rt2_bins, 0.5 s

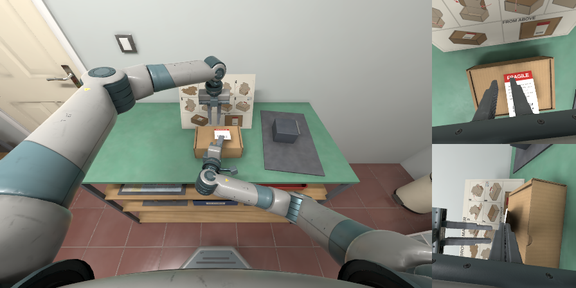R 618 -25 124, 95 -21 -21, -21 5 -98, 0. L 712 8 149, 3 0 -100, 2 -100 0, 27. Base. Head 0 50. Camera 134 -1 666, 64 0 -77, 0 -100 0

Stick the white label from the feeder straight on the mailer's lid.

0 128 128 114 128 127 130 255 126 107 101 128 128 128 201 128 128 128 128 128
